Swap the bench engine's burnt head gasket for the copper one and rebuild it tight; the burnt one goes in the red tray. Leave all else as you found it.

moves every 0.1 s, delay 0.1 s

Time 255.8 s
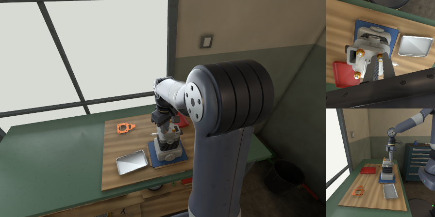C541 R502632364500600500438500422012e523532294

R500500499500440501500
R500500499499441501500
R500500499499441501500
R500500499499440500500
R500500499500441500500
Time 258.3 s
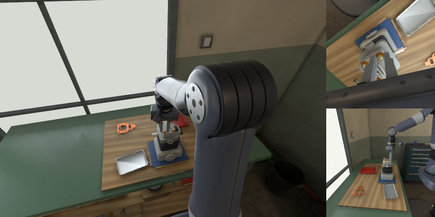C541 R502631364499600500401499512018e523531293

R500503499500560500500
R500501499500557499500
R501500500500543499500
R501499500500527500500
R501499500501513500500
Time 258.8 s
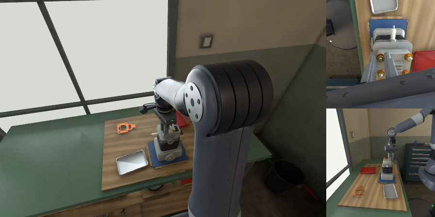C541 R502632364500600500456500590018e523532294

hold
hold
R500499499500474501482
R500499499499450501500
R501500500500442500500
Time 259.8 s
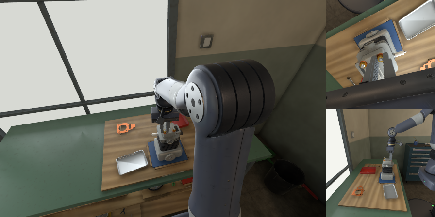C541 R502632364500600500406500466014e523532293

R500500500500441500500
R500500500499440501500
R499500501499440501500
R499500500500441501500
R499500500500441501500
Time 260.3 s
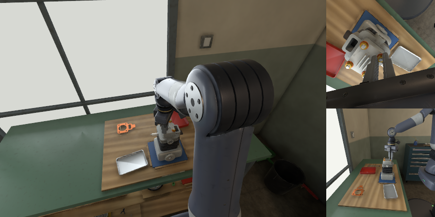C541 R502632364500600500490500401012e523532294

R499500499499441501500
R499500499499441501500
R499500499499441501500
R499500498499441501500
R499500498499443501500
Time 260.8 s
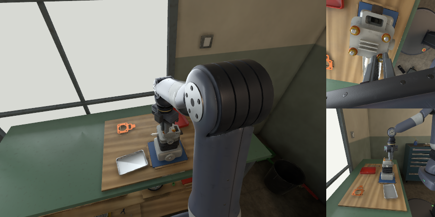C541 R502632365501600500585500448012e523532294

R499500498499458501500
R500500497499477500510
R500500497500512500506
R500500498500543500500
R501497499500557500500
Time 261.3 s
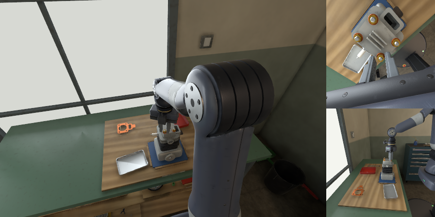C541 R502632364501600500590499456018e523532294

R501495500500560500500
R500494500500559500500
R500495499500560500500
R501497499500559500500
R501499499500559499500
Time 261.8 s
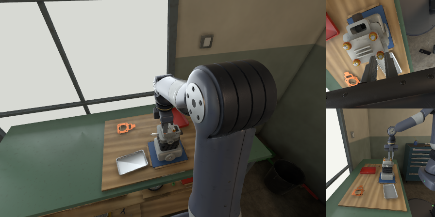C541 R502629364500600500499500400018e523531293

R500500500500560499500
R500500500500560500500
R501499499500559500500
R501499499500558499500
R500501500500558499500
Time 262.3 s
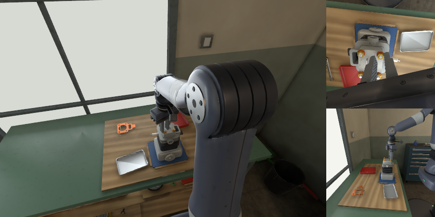C541 R502629364500600499409500459018e523531293

R500504500501558500500
R501505499501559500500
R501505499500559500500
R501503500500560500500
R501501500500557499500
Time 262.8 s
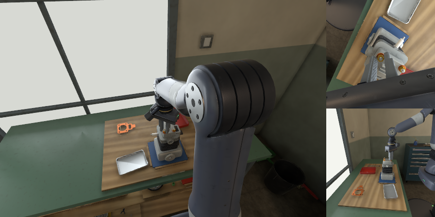C541 R502632364500600500416500554018e523532293

R501500500500543499500
R500500500501523500482
R500499499501487501500
R500499499500456501500
R501499500500444500500
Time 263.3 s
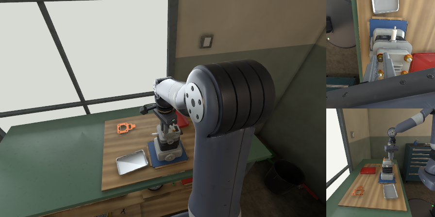C541 R502632364500600501437499577013e523532293

R501499500500441500500
R501499500500440500500
R500499500499440500500
R500499500499441500500
R500499500500441501500
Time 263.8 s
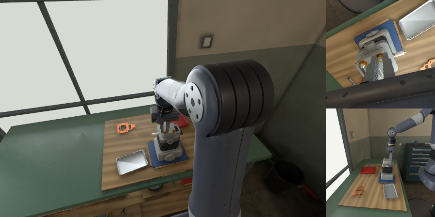C541 R502632364500600500406500466012e523532294

R500499500500441501500
R500499500500442501500
R500499500499441501500
R500499499499441501500
R500499499500441501500
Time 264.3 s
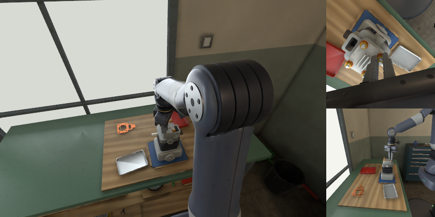C541 R502632364500600499479499402012e523532294

R500499499500441501500
R500499499500441501500
R500499499499441501500
R500499499499441500500
R500499499500444501500
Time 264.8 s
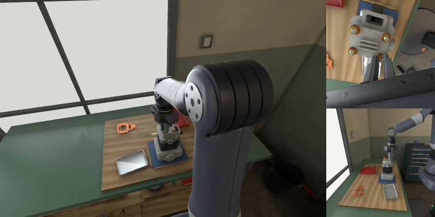C541 R502632364501600500579499438012e523532294

R500499499500457501500
R500499499500475500500
R500499499500488500500
hold
hold
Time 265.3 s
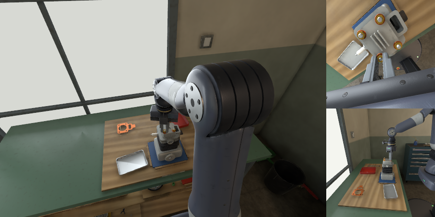C541 R502632364501600500600499491012e523532293

R500499499500525500510
R500498499500550500506
R501496499500560500500
R501495499500561500500
R501495499500558500500
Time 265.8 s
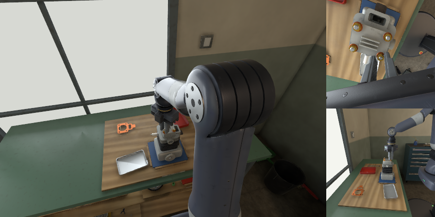C541 R502631364500600500570500428018e523532293

R500495500500559499500
R500497500500559499500
R501499499500559500500
R501500499500560500500
R501500499500560500500
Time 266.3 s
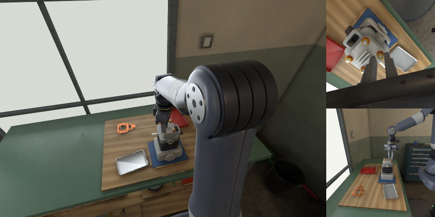C541 R502629364500600500466500406018e523531293

R500500500500560499500
R501500500500558499500
R501501499500559500500
R501503499501560500500
R500505500501560500500
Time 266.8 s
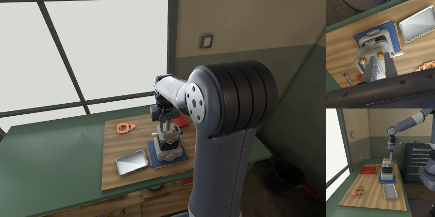C541 R502630364499600500400499491018e523531293

R500505500500558500500
R501503500500559500500
R501501500500557499500
R500499499500543499500
R500499499500523500482
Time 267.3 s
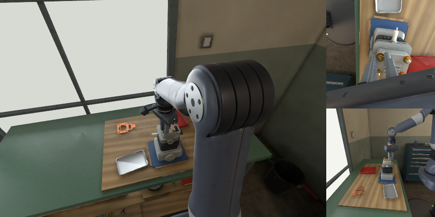C541 R502632364500600500444500583018e523532293

R501499499500488501500
R501500500500457501500
R501500500500443500500
R501500500500441500500
R501500500500440501500
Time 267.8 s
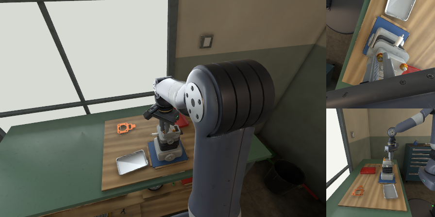C541 R502632364500600500409500542012e523532293

R500500500500441501500
R500500500500441501500
R500500500500440501500
R500500500500441501500
R500500500500441501500
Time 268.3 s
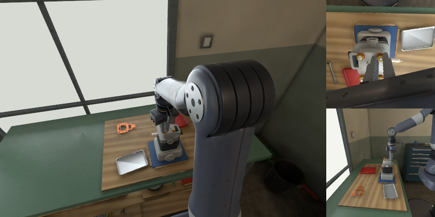C541 R502631364500600500423500437012e523532293

R500500500500441500500
R500500500500440500500
R500500499499441501500
R500500499499441501500
R500500499499440501500
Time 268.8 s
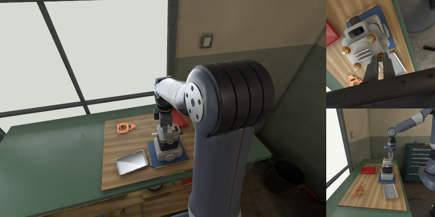C541 R502631364500600500522500403012e523532293

R500500499499440500500
R500500499500441500500
R500500499499445501500
R500500499499458501500
R500500499500477500510
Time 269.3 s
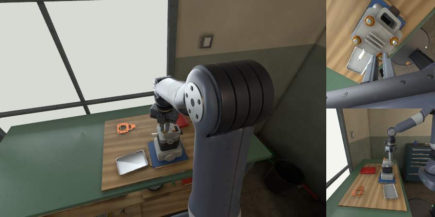C541 R502631364501600500597499474012e523532293

R500500499500513500506
R500500499500544500500
R501499499500556500500
R501499499500557500500
R501499500500543500500
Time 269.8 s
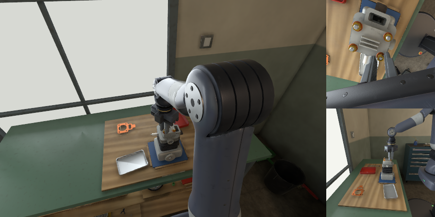C541 R502631364500600500570500429018e523532294

R501500500500522500482
R501500499500488500500
R500500499500457500500
R500500499500444500500
R500500499500443501500
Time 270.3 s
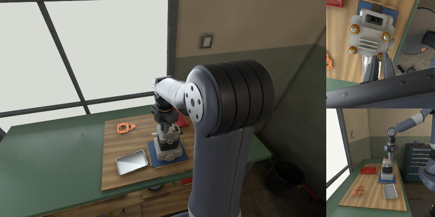C541 R502631364501600500585499448012e523532293

R501500500500455501500
R501499500500469500500
R500498500500484500500
R500497499500494500500
R501497499500499500500
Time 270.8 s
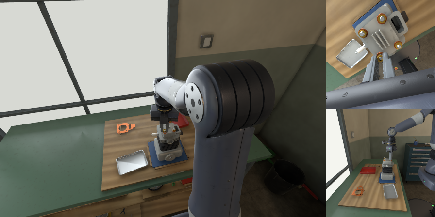C541 R502631364501600500600499496012e523532293

hold
hold
hold
R500493500
R499486500500502500500
R493485497500514500500
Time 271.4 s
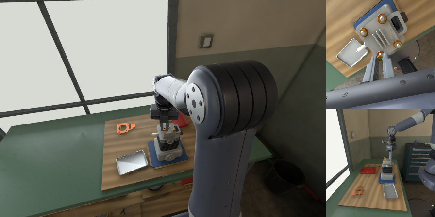C541 R501627364501600500600499494012e523531292

R484489494500528500500
R472498490500537500500
R462509487500543500500
R459522486500547500500
R460531486500550500500
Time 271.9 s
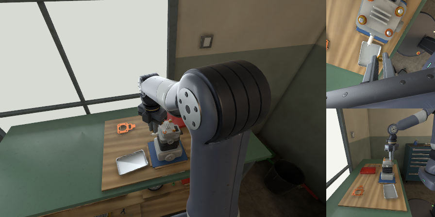C541 R485630359501600500572499431012e518532292

R462537487500552500500
R465540488501553500500
R469541489501552500500
R472544490500552500500
R477547492500553500500
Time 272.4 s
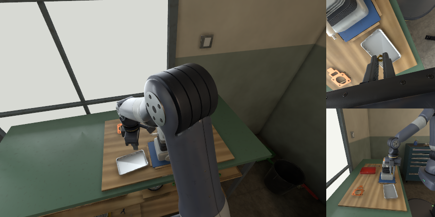C541 R467650353501600500492500400012e508536299

R484548494501552500500
R491548496501549501500
R496545498501544501500
R499536499500536500500
R500524500500524500500
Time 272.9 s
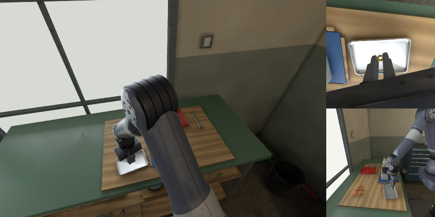C541 R461677350500600499414500450012e492550312

R501514500501513501500
R501508499
R501503499500500500500
R501500500
hold
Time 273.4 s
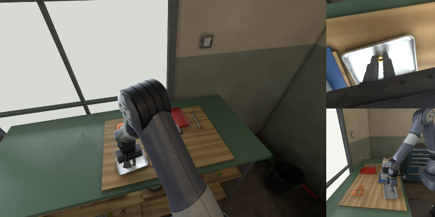C541 R460682350500600500409500460012e491553315

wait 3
R501500499
R501502499
R501504500
R501504500
R501503500
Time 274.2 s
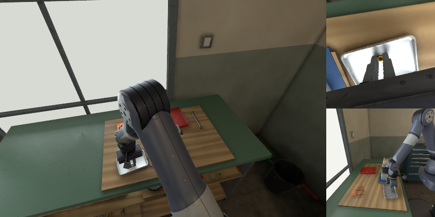C541 R461683350500600500409500459012e490553315

R501499499
hold
hold
R501500500
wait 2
R501499499500500500510
R501499499500500500507
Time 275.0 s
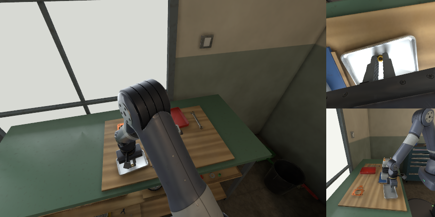C541 R461683350500600500409500459012e490553315

hold
hold
R501496500
R501490500
R501479500500505500500
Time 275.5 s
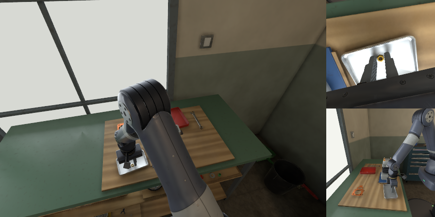C541 R461683350500600500409500459019e491553315

R501467500500513500500
R501456500500521500500
R503447500500527500500
R508442504500530500500
R514442508500531500500
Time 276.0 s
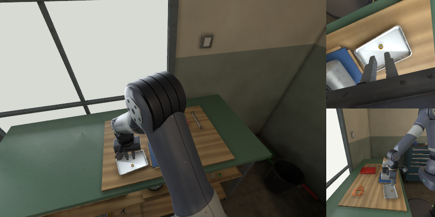C541 R461663350499600500401499488019e499543305

R522447513500532500500
R530452519500532499500
R537459523500531499500
R543464527500532500500
R547474529500532500500
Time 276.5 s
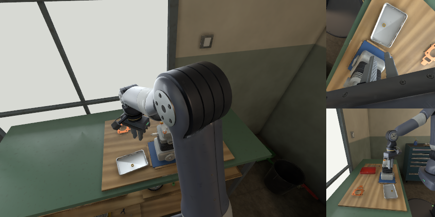C541 R474634359500600500412500547019e513534296

R549484531500532499500
R549491530500530499500
R549495530500528500500
R541502525500525500500
R528511517501521499500
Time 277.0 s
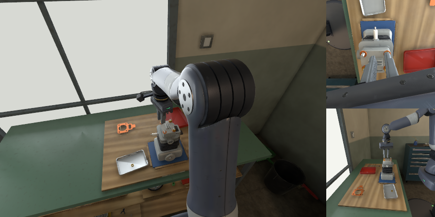C541 R500626376499600500453500588019e522534301

R515514510501515499500
R506514503
R502510500
hold
R500501499
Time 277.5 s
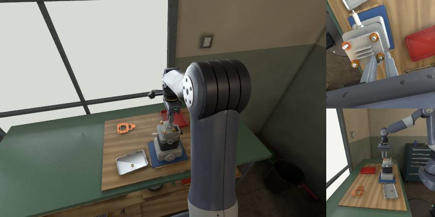C541 R508632381500600500474500597019e523537306

R500500499500500500500
hold
R500499500500488500481
R500499500500465500500
R500499499500449500500
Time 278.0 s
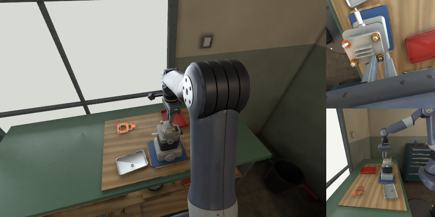C541 R508632381500600500452500588014e523537307

R500499500500445501500
R500499500500444501500
R500499501500443501500
R500499501500444500500
R500499501500445501500
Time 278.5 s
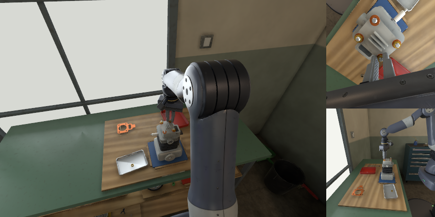C541 R508632381500600499401500512012e523537307

R499499501500444501500
R499499501501445501500
R499499501501443501500
R499499500500444501500
R499499500500444501500
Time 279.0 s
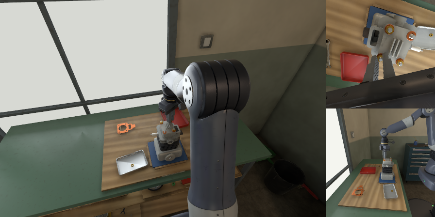C541 R509632381501600500449500414012e523537307

R499499500500444501500
R499499500499445501500
R499499499499444501500
R499499499500445501500
R499499499500444501500
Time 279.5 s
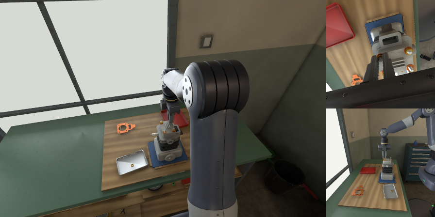C541 R509632381501600500540500408012e523537307

R499499499499444501500
R499499499499443501500
R499499499499453501500
R499499499500467501500
R499499499500495501510
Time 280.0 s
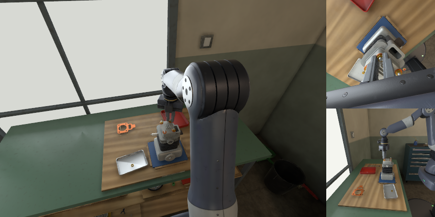C541 R508632382501600500598499480012e523537307

R499499499500530500506
R499498499500552500500
R501496499500559500500
R501494499501560500500
R500494499501558500500
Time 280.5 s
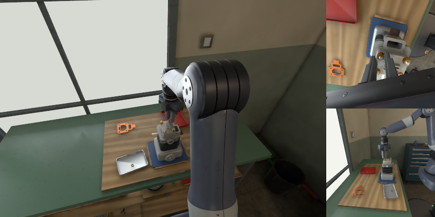C541 R508631381500600500562499421018e523537306

R500496499500559500500
R501498500500560500500
R501499500500559499500
R501499499500560499500
R500500499500559500500
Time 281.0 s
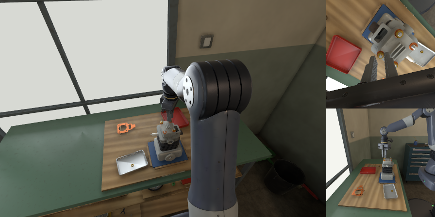C541 R508630382500600500456500410018e523537306

R500500499500559500500
R501501499500559500500
R501502499500559500500
R501503499500560500500
R500505500500559499500
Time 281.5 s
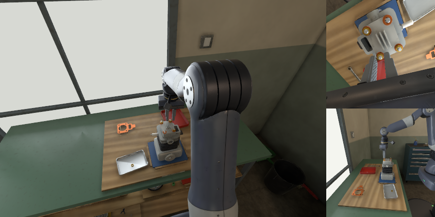C541 R508630381499600500400499501018e523537306

R500505500500559499500
R500502500501558499500
R501500499501550500500
R501499499500534500500
R501499499500519500500
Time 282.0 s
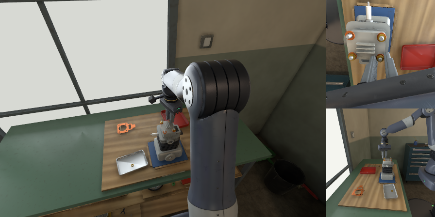C541 R508632381500600500448500585018e523537306

R500499499500507500500
hold
hold
R501500500
R501500500500487500482
R501499499500463500500
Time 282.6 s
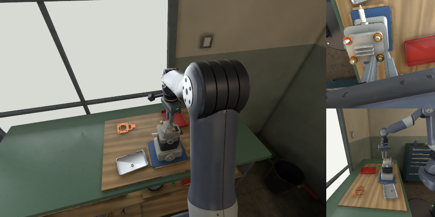C541 R508632382500600500455500590018e523537307

R500499500500446501500
R500499500500442501500
R500499500500440501500
R500499500500441501500
R500499500500440501500
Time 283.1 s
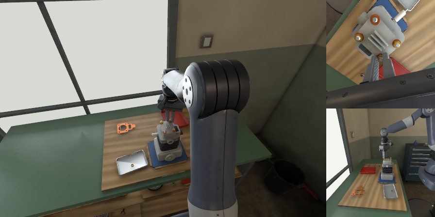C541 R508632381500600500401500510012e523537307

R499499500500440501500
R499499500500441501500
R499499500500441501500
R499499500500441501500
R499499500499441501500
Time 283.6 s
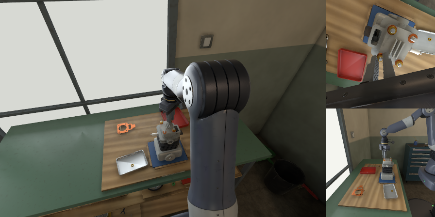C541 R508632381501600500448500415012e523537306

R499499499499441501500
R499499499500441501500
R499499499500440501500
R499499499499440501500
R499499499499441501500
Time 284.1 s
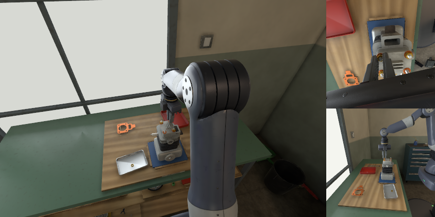C541 R508632381501600500555500416012e523537306

R499499499499441501500
R499499499500450501500
R499499499500466501500
R500499499500495501510
R500499499500530501506
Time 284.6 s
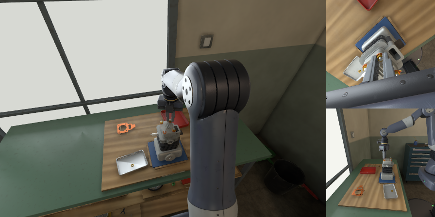C541 R508632381501600500598499482017e523537306

R500498499500552500500
R500496499500559500500
R500494500500560500500
R501494500500559500500
R501496499500560499500
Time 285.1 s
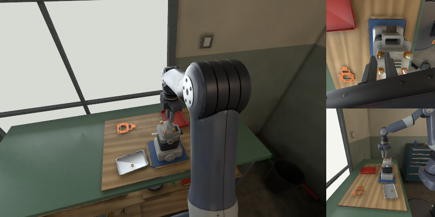C541 R508630382500600500533500405018e523537306

R500498499500560499500
R500499499500559500500
R501500499500559500500
R501500499500559499500
R500500499500559499500
